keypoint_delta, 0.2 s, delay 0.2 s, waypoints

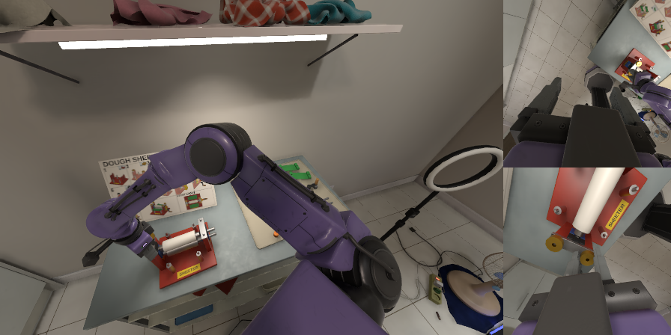R -331 564 218, 0 100 0, 87 0 -49, 26. L -559 243 83, 0 100 0, 74 0 67, 94. Base. Head -42 42. Camera 717, 0 67 74, 100 0 0

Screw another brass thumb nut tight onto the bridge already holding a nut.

R500500499519500527481500473 L501500500 B500500500 E500500
